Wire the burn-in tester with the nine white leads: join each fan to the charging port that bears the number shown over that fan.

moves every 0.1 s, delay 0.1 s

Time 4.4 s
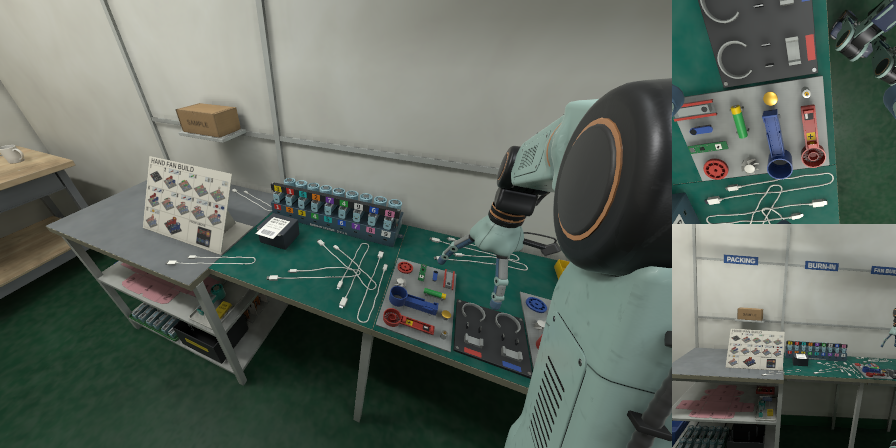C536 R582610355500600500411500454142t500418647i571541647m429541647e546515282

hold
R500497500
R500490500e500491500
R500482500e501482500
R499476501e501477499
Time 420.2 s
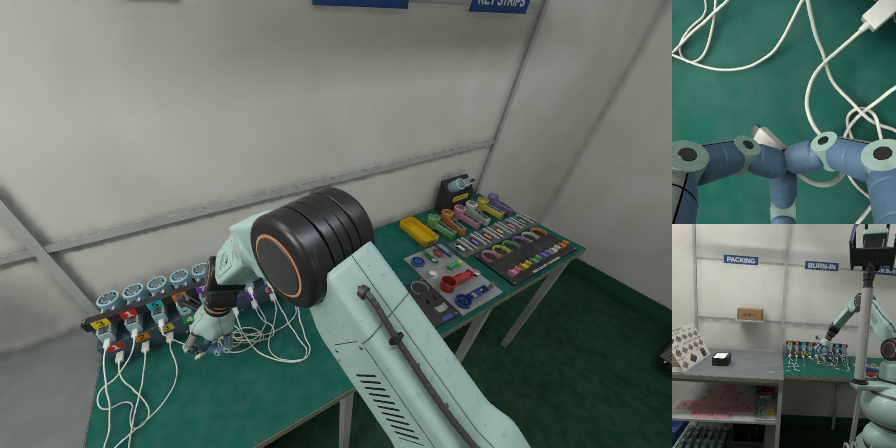C536 R420659340461591488568537563000t500494631i508504633m492504633e493545306

R502489517502532507500
R501489517501531507500
R502491516500531507500
R502493515500532508500
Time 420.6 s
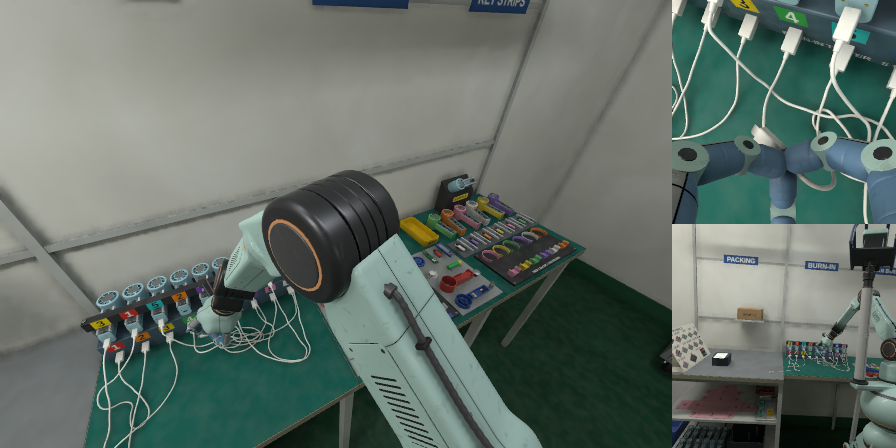C536 R421654348451587511585545527000t500494631i508504633m492504633e498538302

R502496515499533508500
R503498514498532507500
R504500512498530507500
R505502511498530507500
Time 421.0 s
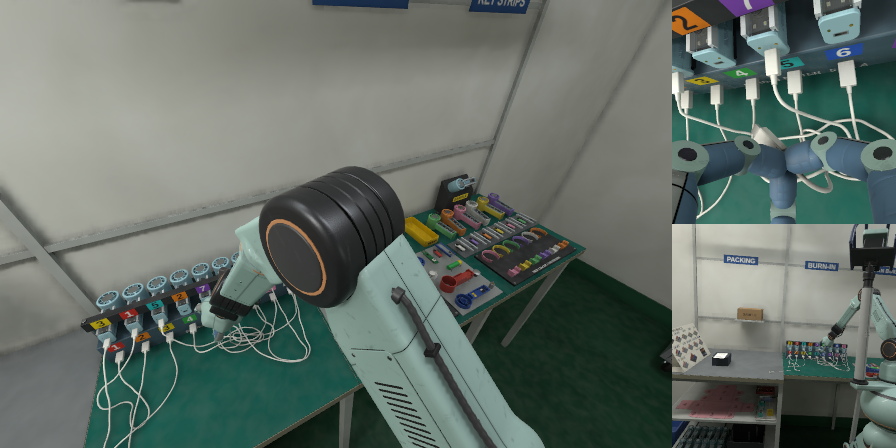C536 R422652355453582533582554484000t500494631i508504633m492504633e499536299

R507504510498530507500
R508506510498530507500
R509507511498529506500
R508508511498527505500
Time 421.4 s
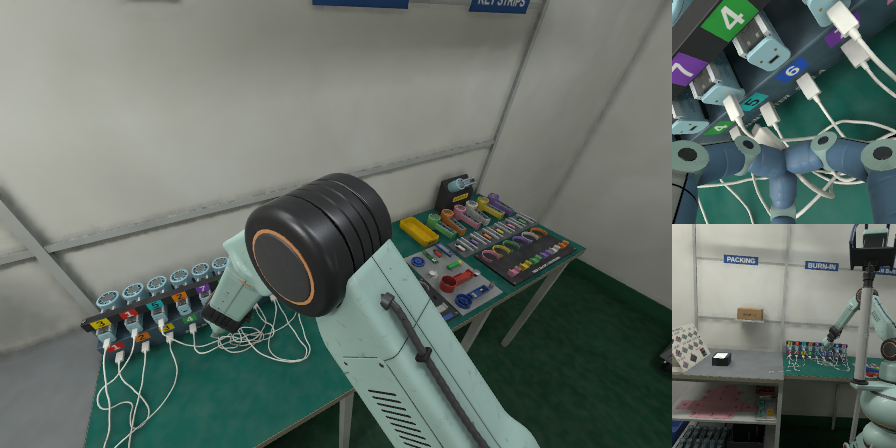C536 R426654360463578550561561449000t500494631i508504632m492504633e496537298

R506509512499523505500
R503509513499517504500
R499508513500511502500
R497506513500506501500
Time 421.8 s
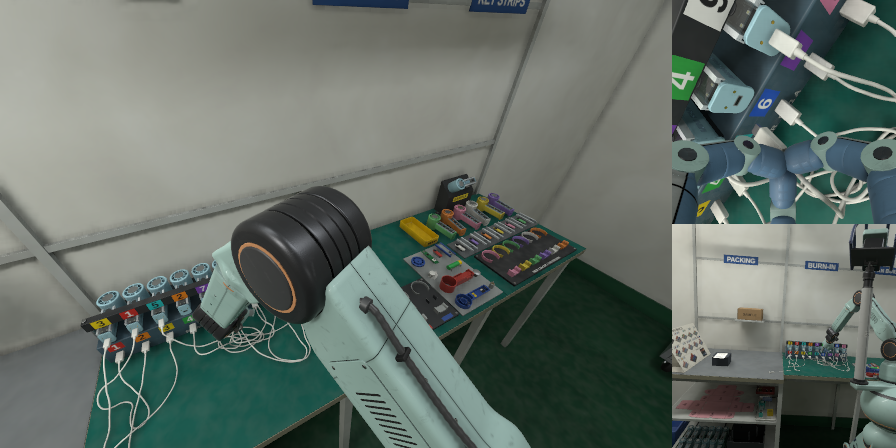C536 R429658365475577558538563432000t500494631i508504632m492504633e492541299

R497503508500502500500
hold
hold
hold
R497499504501499501500
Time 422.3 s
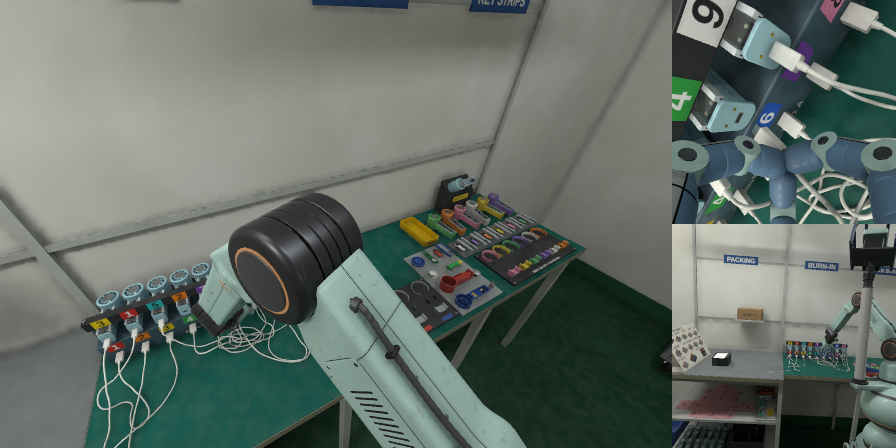C536 R428659368477577559536563431000t500494631i508504632m492504633e490544301

R495498507501498501500
R496499507
R496500506501499500500
hold
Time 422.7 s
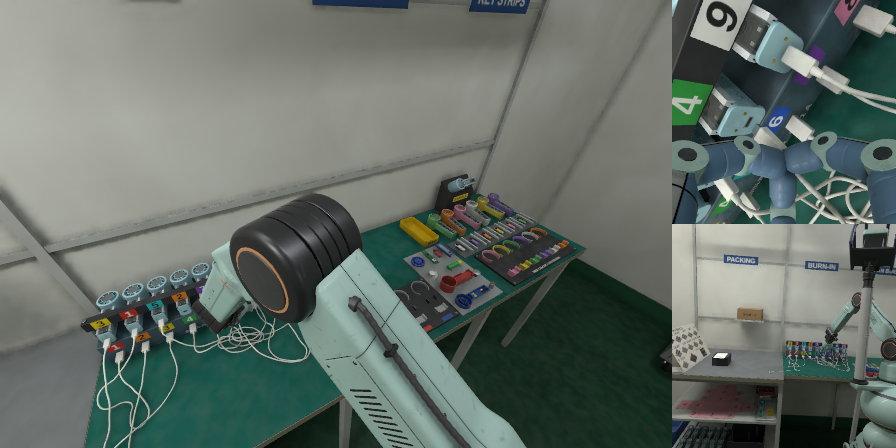C536 R426659370475577559536564432000t500494631i508504632m492504633e490545301

R499500501
hold
hold
R499501500500501501500
R499502501
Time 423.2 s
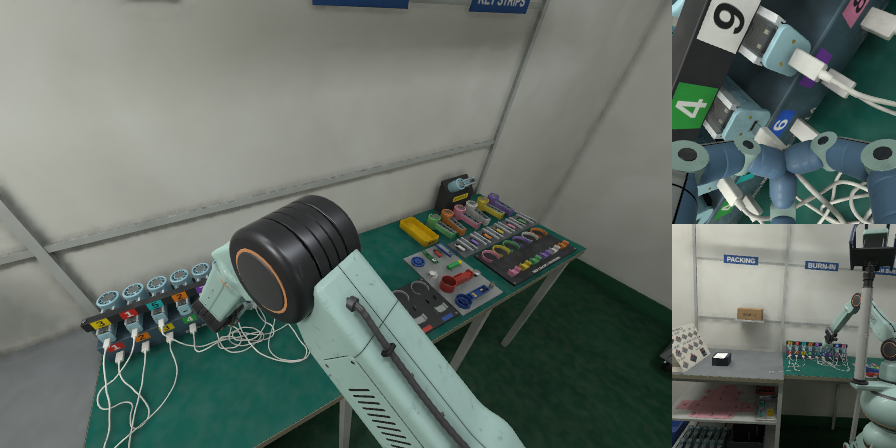C536 R426659371475576560537565433000t500494631i508504632m492504633e490545302

R498502501
R498502502
R498502502
R498501502
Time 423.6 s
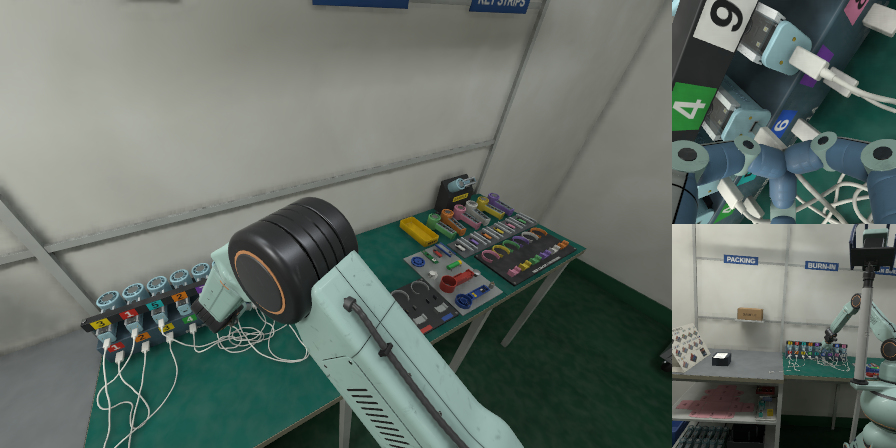C536 R425659372475576560536565433000t500494631i508504632m492504633e489546302

R498500503
R499499504
R499500504
R498500505
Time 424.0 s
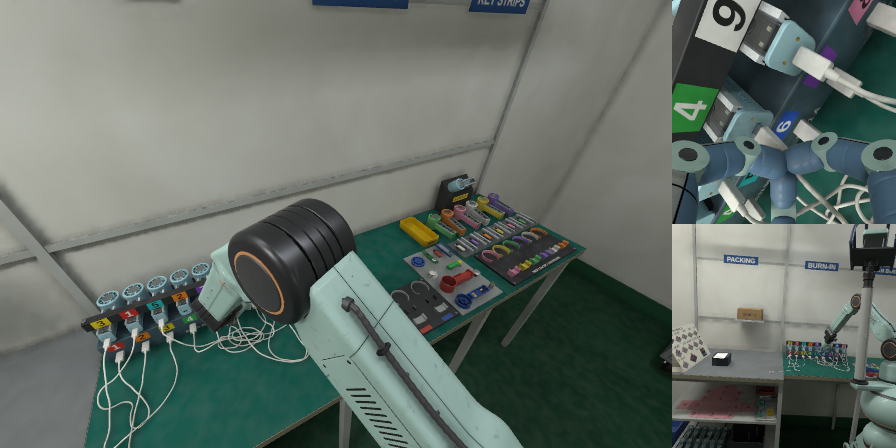C536 R424660373475576560536565433000t500494630i508505632m492504633e489547303

hold
hold
hold
R498500505t500507496i487492490m513492490
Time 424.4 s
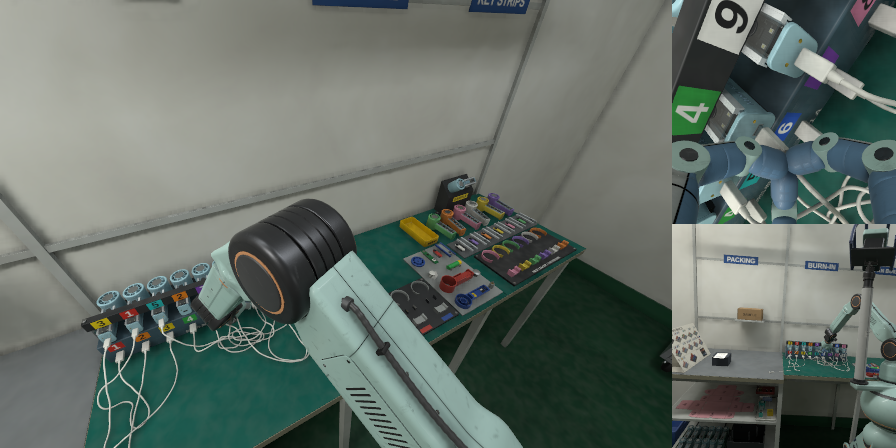C536 R424659373475576560536565433000t500495630i508505632m492505632e489547303

R497500507t500507495i486492489m514492489
R496500508t500507495m514491488
R497500507i486491488
R496500508t500507495
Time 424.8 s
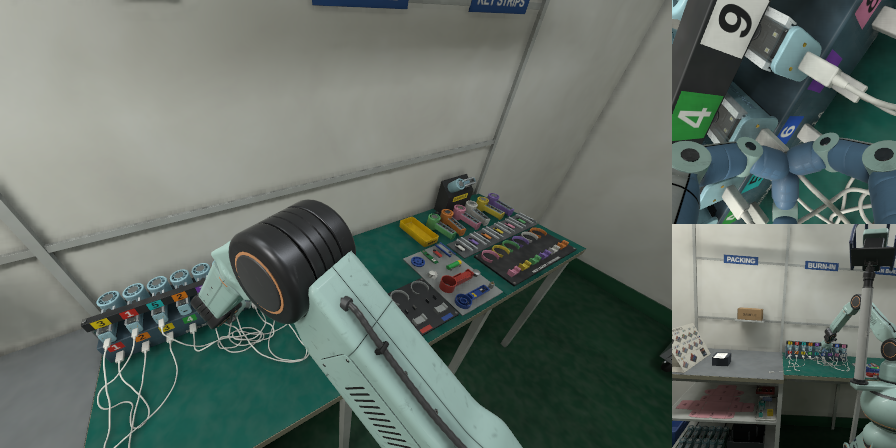C536 R424660374475576560536565433000t500495630i508506633m492506632e488547303

R495500510
R494501510
R494501511
R494501511
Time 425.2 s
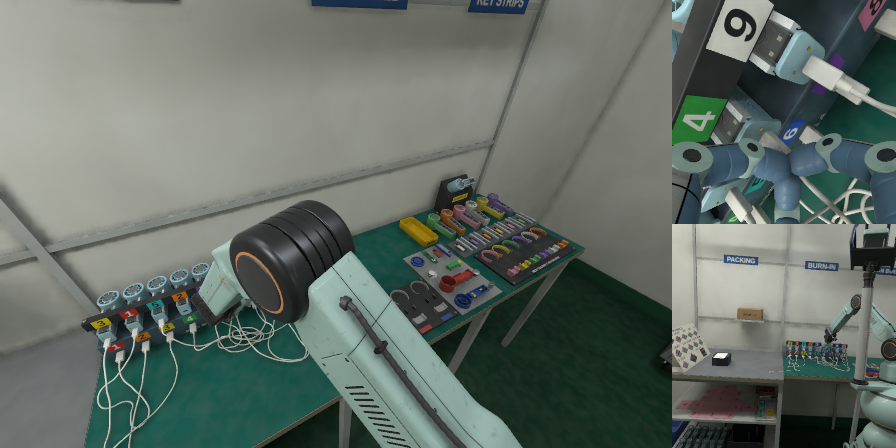C536 R423659375475576560536565433001t500497629i508507632m492507632e488548304

R494501510
R495502507
R497502504
R498502501
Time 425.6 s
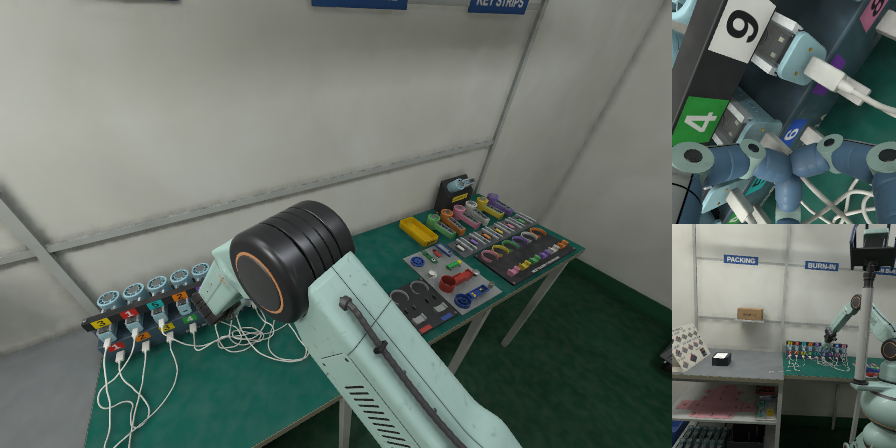C536 R423659375475576560536565433001t500497629i508508632m492508631e488548304

R500502499
R500501498
R501501498
hold
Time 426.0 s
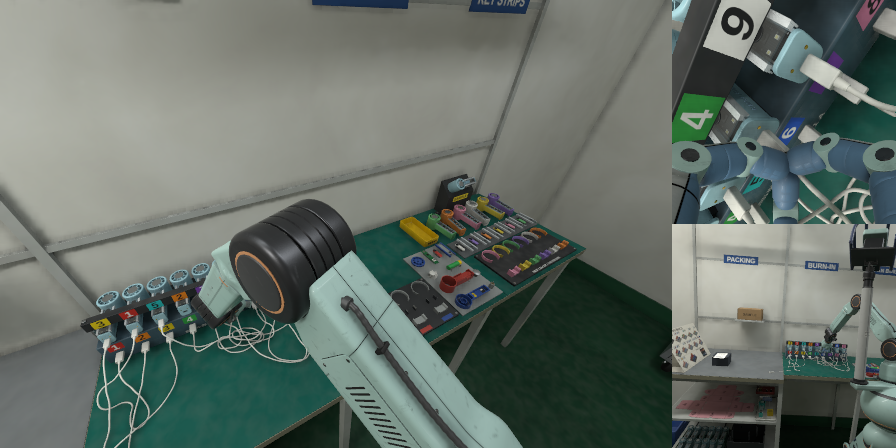C536 R424659374475576560536565433000t500495630i508505633m492506632e489547303

hold
hold
R500500499501500501500t500506495i487493489m513492489
Rt500499498i494497494m505497494
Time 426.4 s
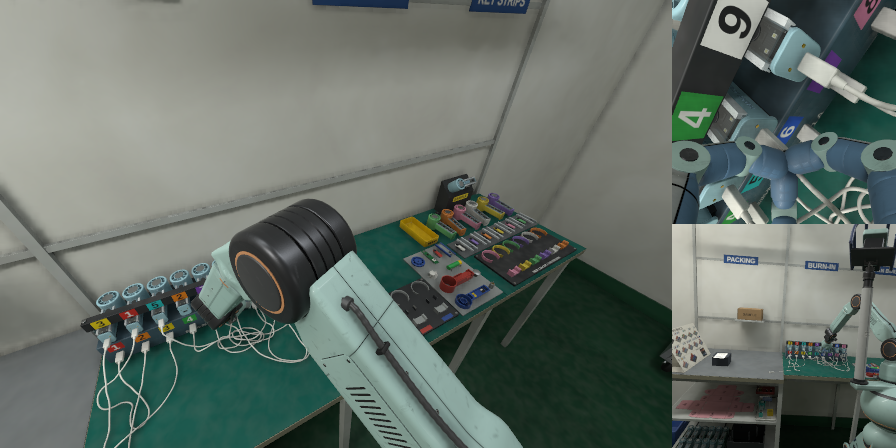C536 R424659374475576560535565433000t500495630i508505633m492505633e489547303

R501501499503500501500t500492502i503502499m497502499
R501501498506500502500t500490502i506504500m494504500
R501500498507500503500i507505501m493505501
R501499498508499504500t500494501i507504501m493504501
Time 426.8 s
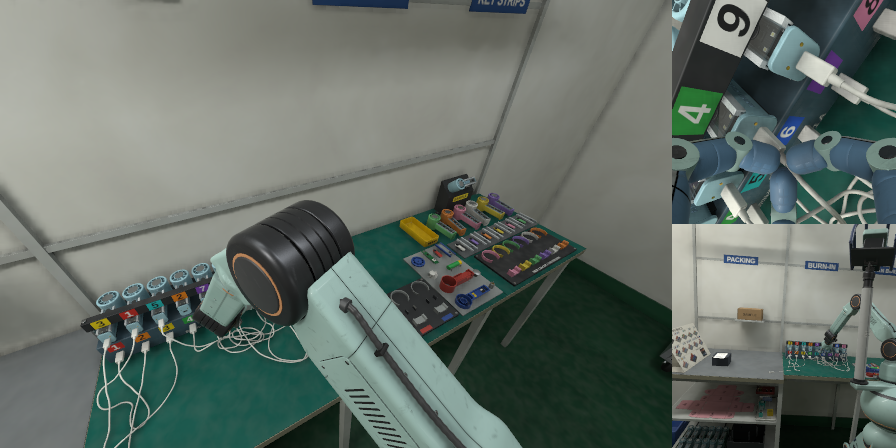C536 R424659373473571565534570437010t500486632i511506632m489506632e488547302

R502499497508499504500t500493501i507504501m493504501
R503499494506500504500t500494500
R503498492504500503500i503502500
R504496491503500501500
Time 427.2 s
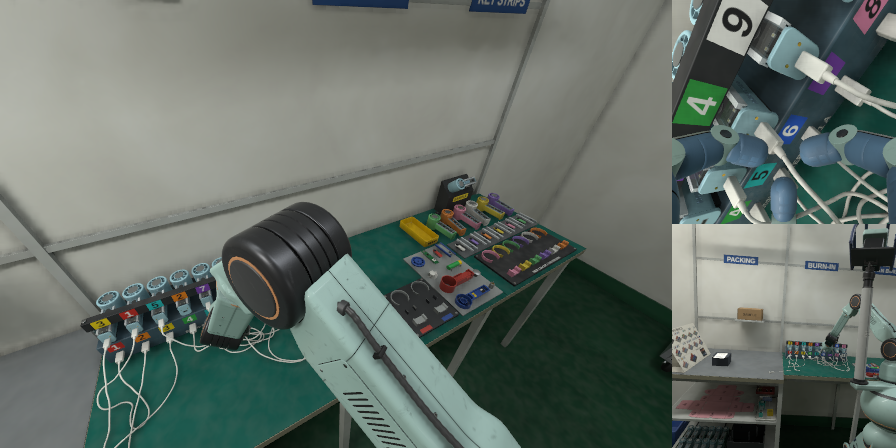C536 R425659371468562571530578445026t500479633i519510633m482510633e487547301

R505494491
R505494492
R503496495
hold
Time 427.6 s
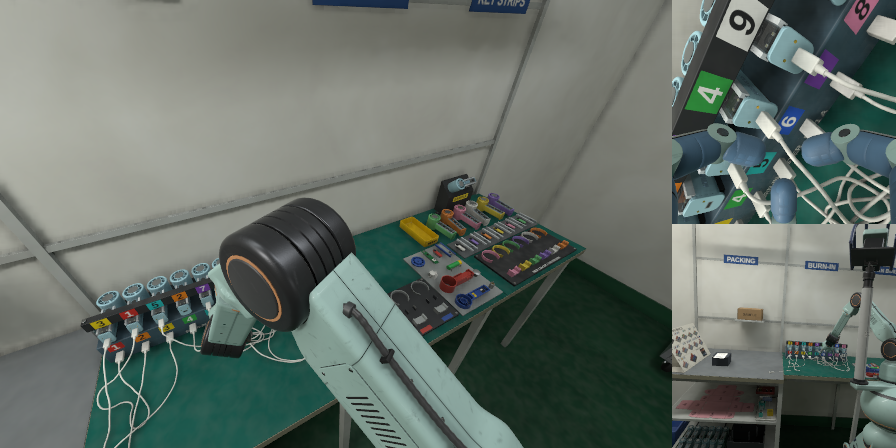C536 R427656368468561573530579447028t500478632i519511633m481511633e488545299

hold
hold
R499494495500499500500
R497487489499497500500
R487484481498493499500
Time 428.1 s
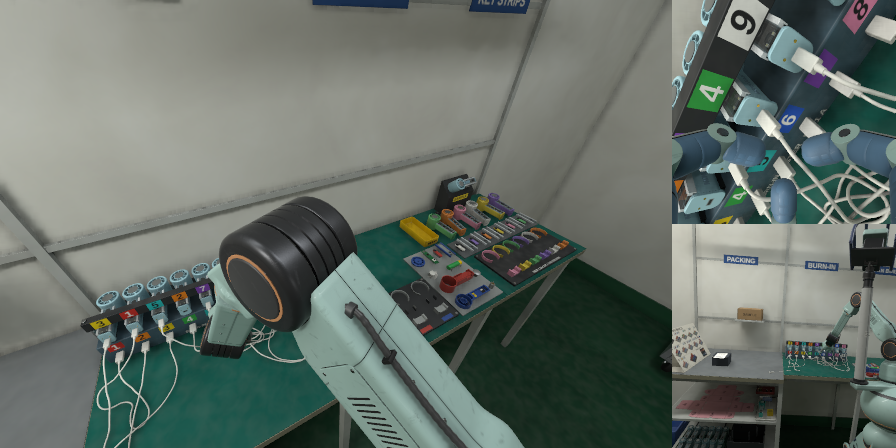C536 R427655367468561572530579447028t500478632i519511632m481511633e489543298

R475486474497488498500
R463493468496483497500
R455499465495480497500
R452502463495477496500
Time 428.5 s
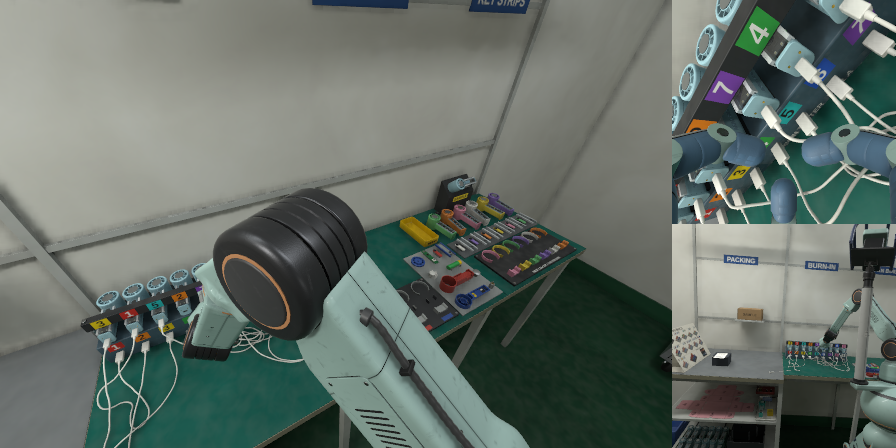C536 R416650356458565564541576449028t500478632i519511632m481511633e490539294

R453504462495476496500
R455505459496475496500
R457506458497475496500
R459505455497474496500
